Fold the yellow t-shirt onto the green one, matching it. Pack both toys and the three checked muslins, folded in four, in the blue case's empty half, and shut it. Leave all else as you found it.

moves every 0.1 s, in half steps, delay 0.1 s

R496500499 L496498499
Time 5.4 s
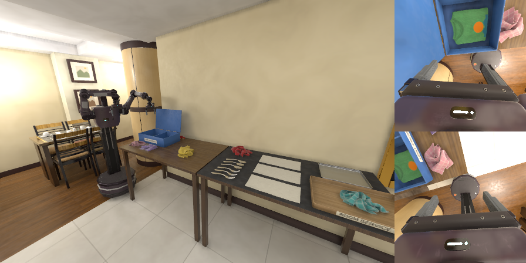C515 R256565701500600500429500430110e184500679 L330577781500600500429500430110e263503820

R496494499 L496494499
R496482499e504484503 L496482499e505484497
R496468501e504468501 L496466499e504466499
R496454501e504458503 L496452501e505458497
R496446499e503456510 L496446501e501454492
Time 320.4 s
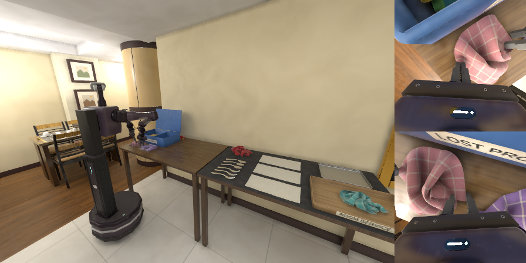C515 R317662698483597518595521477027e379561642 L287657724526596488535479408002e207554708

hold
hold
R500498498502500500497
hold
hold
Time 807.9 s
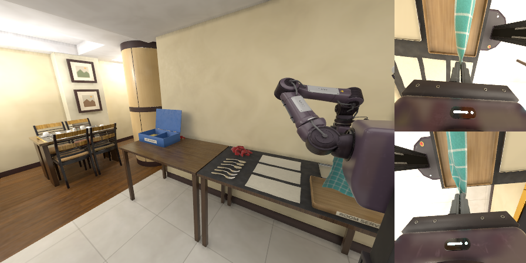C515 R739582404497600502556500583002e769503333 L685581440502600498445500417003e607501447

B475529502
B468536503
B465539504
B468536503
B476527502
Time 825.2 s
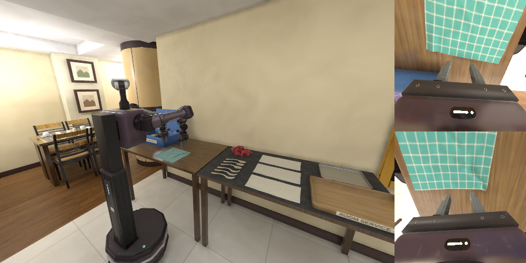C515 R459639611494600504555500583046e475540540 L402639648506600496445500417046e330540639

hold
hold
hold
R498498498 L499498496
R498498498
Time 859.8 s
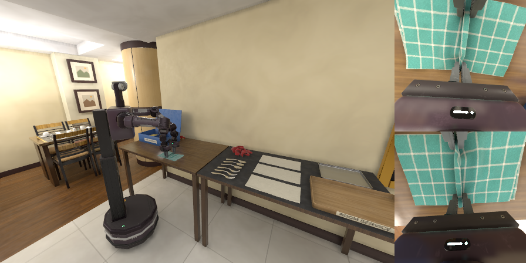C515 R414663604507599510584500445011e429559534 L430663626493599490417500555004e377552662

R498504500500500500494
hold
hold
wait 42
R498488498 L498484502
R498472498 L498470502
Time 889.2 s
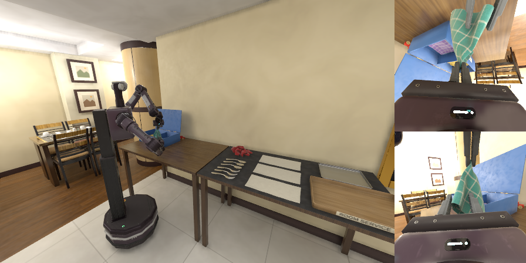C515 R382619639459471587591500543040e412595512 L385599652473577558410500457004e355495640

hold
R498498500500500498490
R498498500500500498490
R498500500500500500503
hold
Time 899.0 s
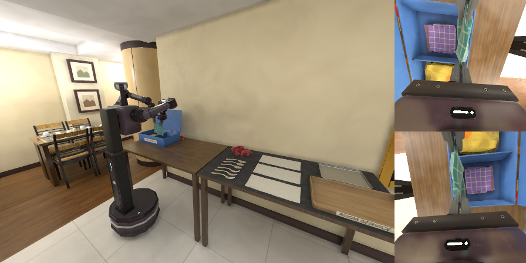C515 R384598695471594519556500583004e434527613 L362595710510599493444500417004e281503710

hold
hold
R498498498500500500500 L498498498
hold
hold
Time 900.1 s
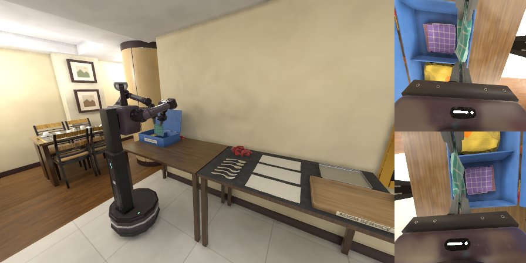C515 R383606695471594519556500583004e435531614 L361603710510599493444500417004e283506713

R494574497500498500500 L492574499e522530519
R494574497 L490572497e522532517
R493566495 L491566495e515546524
R491554491 L491554491e509546525
R491542489 L491540491
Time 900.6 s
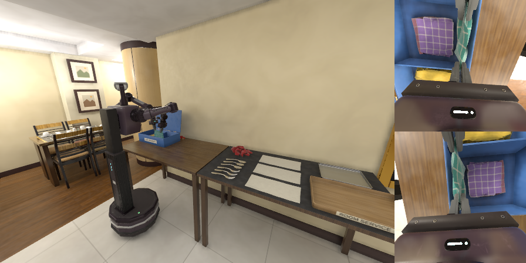C515 R382624694471594519556501583004e436540618 L360621709510599493444500417004e286517719

R492538487 L489538488
R497532492e497510510 L493532491
R503518505 L501518504
R508508513 L508510515
R510508515 L510508517
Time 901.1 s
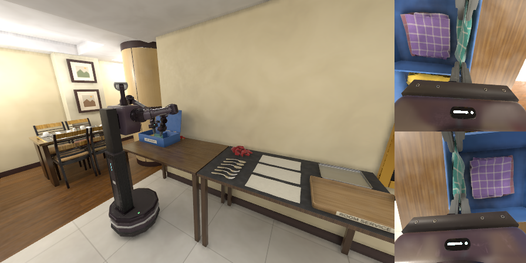C515 R382632694471594519556500583004e436542619 L360629709510599493444500417004e289521721

R512506516 L510506517e507520507
R510506515 L510506515e507524509
R510506515 L510508517e509520505
R510510515 L511510520
R512512516 L511512520
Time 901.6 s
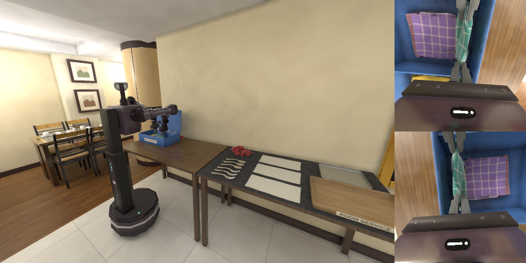C515 R385634699471594519555500583004e435544622 L363632714510599493444500417004e291526722

R514512518 L511512520
R512512518 L511514520
R512512518 L511514520
R512512518 L511514520
R510514517 L511514520
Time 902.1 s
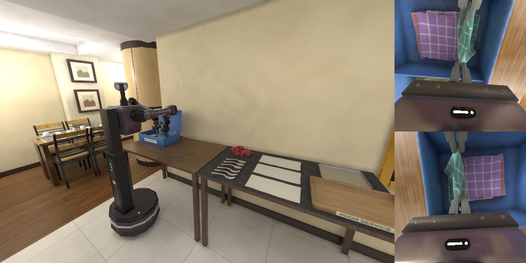C515 R389638704471594519556500583004e433546626 L367636720510599493444500417004e295529722

R510514515 L509514519e514524504
R512512516 L510514517e511530506
R510512515 L510516517
R510514514 L510516515
R510514514 L510514515
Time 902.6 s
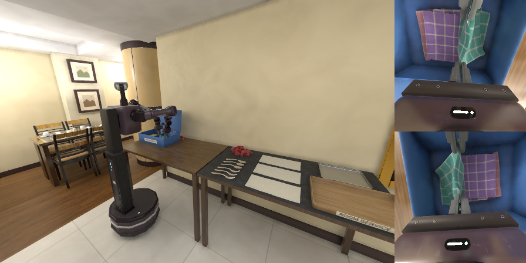C515 R392642709471594519556500583004e431548629 L370641725510599493444500417004e298535723

R510514515 L510514517
R508510513 L508510513
R503504505 L503504506
hold
hold
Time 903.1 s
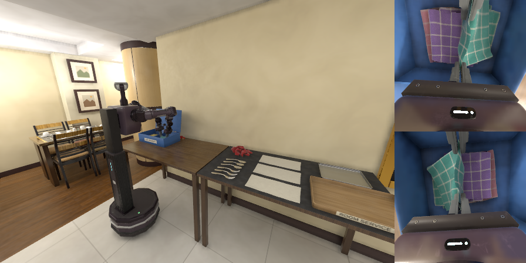C515 R394646713471594519556500583004e430549632 L373644729510599493444500417004e301537722

hold
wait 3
L498498500
hold
hold
R503504505 L501506506
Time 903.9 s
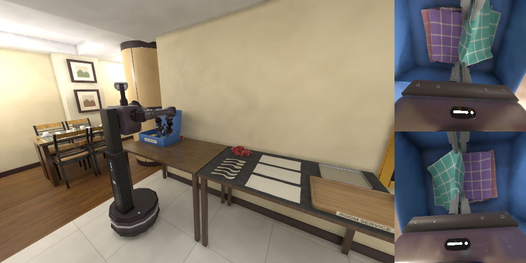C515 R394645713471594519556500583004e430549632 L373644729510599493444500417004e301537722

R507510511 L506512513e512522500
R508514513 L510514515e516526498
R510512514 L510514515e519524496
R511510512 L508514515e517522496
R509510511 L508514515
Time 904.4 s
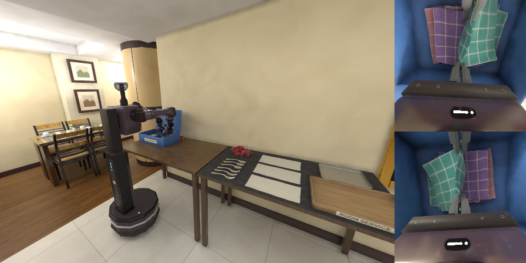C515 R396649716471594519555500583004e428551635 L376648733510599493444500417004e304542722

R509512511 L508512515
R508510513 L508512515
R508510513 L508512515
R509508511 L508510513
R505504505 L505504509
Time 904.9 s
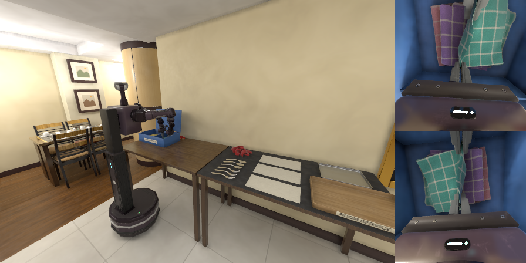C515 R399652720471594519556501583004e425554639 L379652737510599493444500417004e308546720

R500500500
hold
L496498497
hold
hold
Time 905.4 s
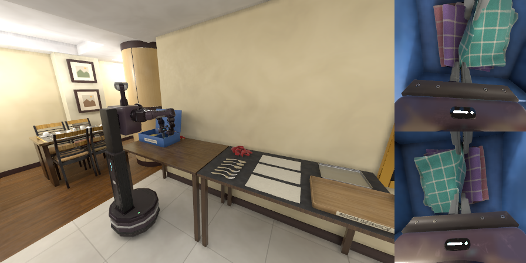C515 R400652721471594519556500583004e425554639 L379652738510599493444500417004e308546720

R502502502502500498500 L501502504502500498500
R505504507505500497500 L503504508504500499500
R507504507 L503506508504500499500e506522501
R505504505503500496510 L503506508505500497505
R501502504503500496505 L501504504
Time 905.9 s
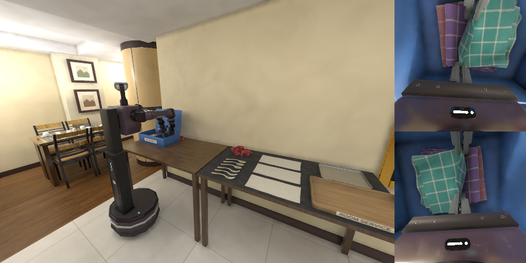C515 R401653723473594521556498583004e424555639 L380653740512599495444503417004e308549720

R500498500502498498512 L500498502502498498512
hold
R500498500502500498510 L500498498502500500510
L500498498
R500498500 L500496500502500498500
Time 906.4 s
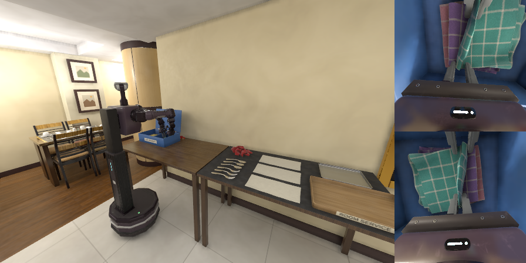C515 R401654723474594523555495583021e425555639 L381654741512599497445505417024e308549720

R503494506504500499500e495496507 L501494504505500497500
R506490513507500495500 L503490508507500495500
R508488513509500495500 L507488511507500495500
R508490513509500495500 L507490511507500495503
R512490514507500495503 L507490509509500495500
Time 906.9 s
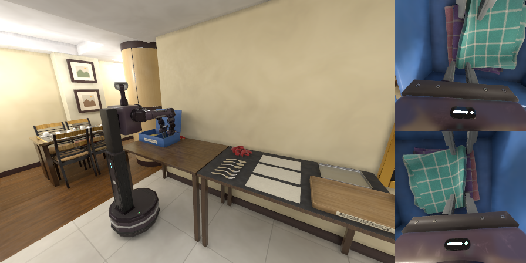C515 R403652726477593528555489583024e425553639 L382652743516599502445511417024e307548721

R510488515507500495504 L505488509507500495504
R506480513 L505480507505500497500
R505470509502500498506 L501472504502500498506
R505466509 L501468504
R503466505 L500466502500500502508
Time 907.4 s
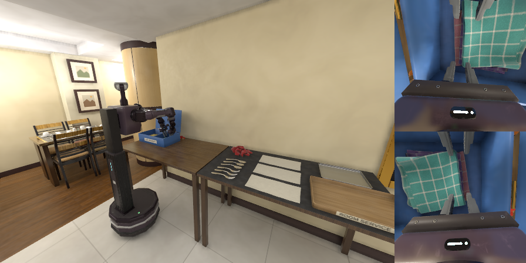C515 R406647730480593531555484582030e425551639 L384647746519598507445516418024e305545722

R497456495495500503500 L495456493495500503500
R492446485491500505505 L490444485491500505503
R487442480491500507500 L487440480491500507500
R487440478491500505500e496466499 L485442480491500507500
R495442475486500498500e487460508 L485442480491500505500
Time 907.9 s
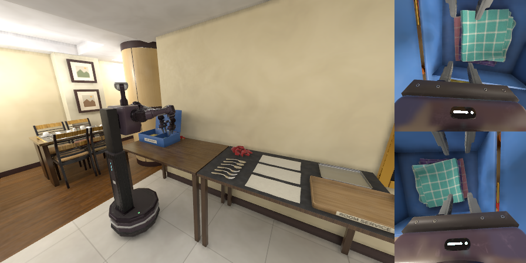C515 R404633728476593526555491583035e425543637 L382633743515599501445509417035e304537721

R500444472483500494505e480458513 L482444483491500505505
R500444472483502492500 L478444485491500505500
R500446472483502490500 L480448485493500505500
R499468480489500494500 L487468488
R499490492 L495490493498500502500
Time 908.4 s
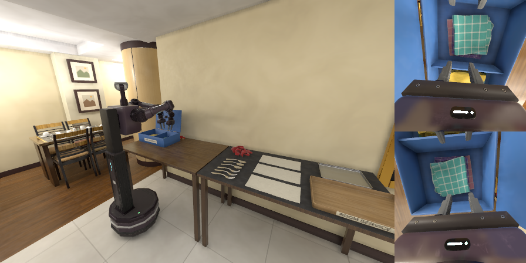C515 R404618721482598512556500583040e422532639 L378618739511599494445501417040e301530720

hold
R500500498 L500500500
R501500496 L499502496
R503510496500500498500 L497520479
R506522497499500496500 L497540463502500502500
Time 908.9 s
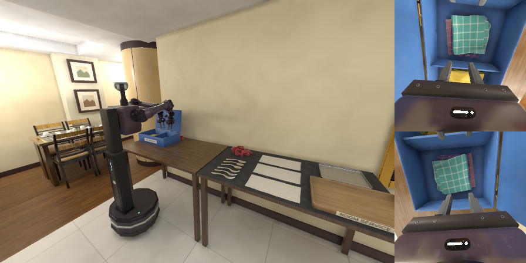C515 R405619721482598512556500583040e421533639 L378619739510599493445500417040e301531721

R508526497 L497548459e512522502
R510526497498500498500 L499548460e512518500
R513528496499500496500 L497550459502500502500e514522500
R510526497 L496550457
R508526497498500498500 L498548457502500500500
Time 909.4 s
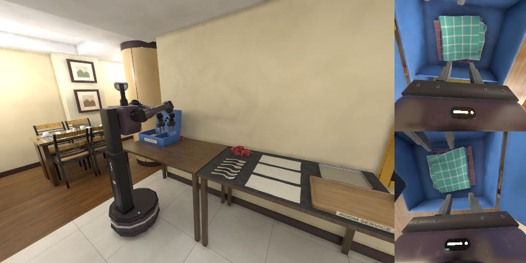C515 R408627721486598510555500583040e421536641 L377633728508600494445500417040e303536721

R509524495498500498500 L497548459502500500500
R505514497 L498546469
L497544479
L496546483
L496542485
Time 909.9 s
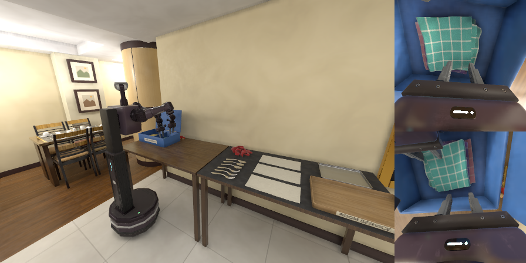C515 R410631721486599509555500583040e420538642 L377647719507600495445500417040e305544722

L491526495
L485510504500500500500
L483502508
L483502508
L483502510
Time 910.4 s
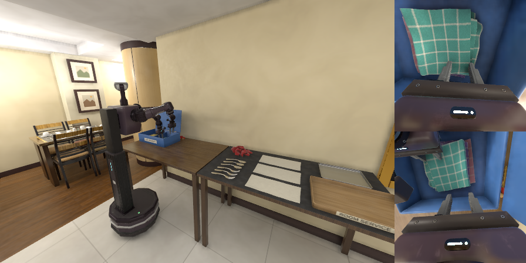C515 R410631721487599509555500583040e420538642 L374652720507600495445500417040e303546723

L483504510
L483504510e496498501
L483502508
L490500503
R498502498 L496496501
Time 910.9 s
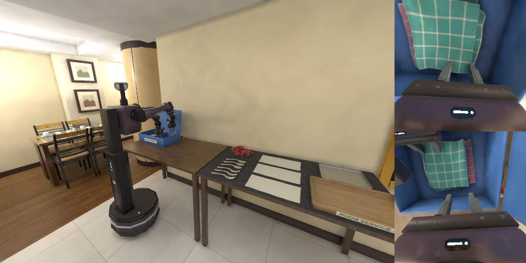C515 R410631721487599509555500583040e420538642 L370653722507600495445500417040e300546724

R492514501 L503484506
R487526504 L509468511
R485530508 L510462514
R485532508 L512466516
R487532504 L521480527
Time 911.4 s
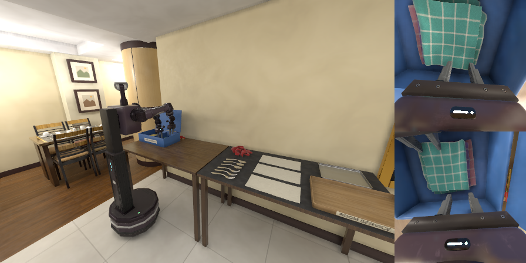C515 R407637722486599509555500583040e418542645 L372647726508600495445500417040e301542723

R490534503 L529496538
R492534503 L534504545
R492532501 L533504543
R494518499 L519500525
hold
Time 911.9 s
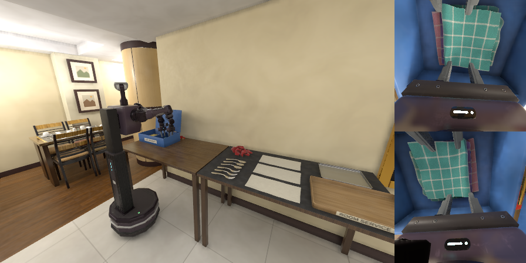C515 R405647724486599509555500583040e416548647 L381646736507600495445500417040e310545720

hold
hold
hold
R500512500 L500512500
R500524498 L500522500
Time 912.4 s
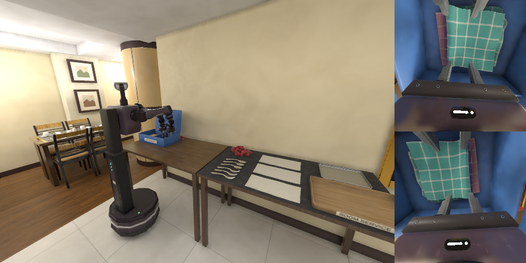C515 R405647724487599509555500583040e416548648 L381646737508600495445500417040e310546719

R498528498 L498524500
R500526498 L498524498
R499526496 L498524498
R499526496 L498520498
R498516498 L498512498
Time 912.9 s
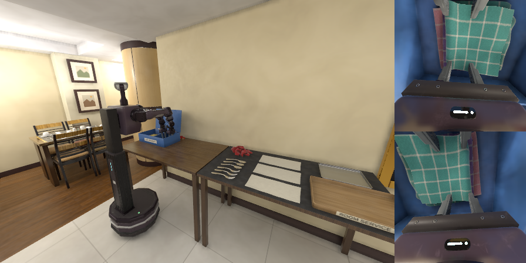C515 R405655724486599509555500583040e415554649 L381654737507600495445500417040e311550719

hold
hold
hold
hold
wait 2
R499478496e495486503 L498482498e505488497
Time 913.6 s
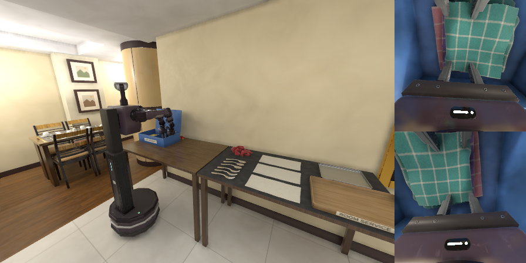C515 R405656724487599509555500583040e414554649 L381655737507600495445500417040e311551719

R499458496e500472500 L497464495
R499450496 L497456495
R499450494500500500507 L495454493
R505434491502500502500 L485438488500500502500
R510418483503500505513 L476418485502500502500
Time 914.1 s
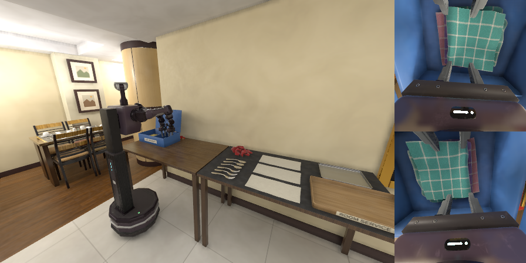C515 R406642723486599510555500583040e418545646 L380642736507600495445500417040e308542720

R511410479503500506500 L472410480502500502500
R511408477503500506511 L473410478501500504500e476446497
R511410479503500506500 L472410480e477446493
R511416481503500506500e510460473 L474416484502500502500e477454493
R506450489 L483450490e489474494
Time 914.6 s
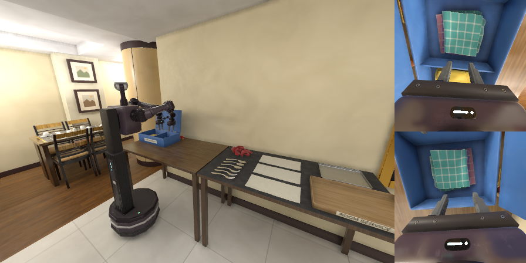C515 R409618718480597514556499583060e425532634 L372618731505600498445501417040e298526720

R501484496 L495484495
hold
hold
hold
hold
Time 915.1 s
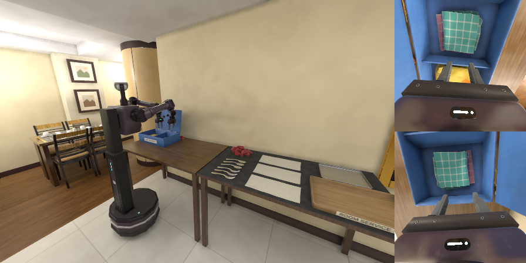C515 R409616718480597513555500583060e425531634 L372616731504600497445500417040e297525720

R499496496 L497496495500500500500
R499496496 L497496495
R499498496
hold
hold
hold
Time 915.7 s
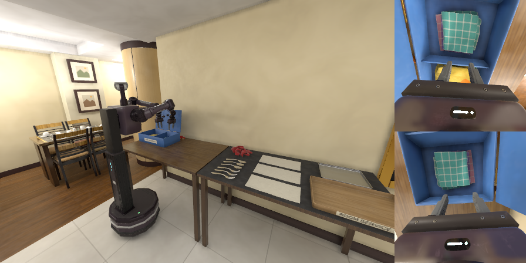C515 R409616717480597513556500583060e425531634 L372616731504600497445500417040e297525720

R515502490505500509503 L472484482500500502503
R532506484510500515505 L446470466502500502505
R537508479512500518500 L439464461504500503500
R537508479514500518503 L439464461502500502503e452472497
R539508483514500518500 L438466463501500504500e457468492
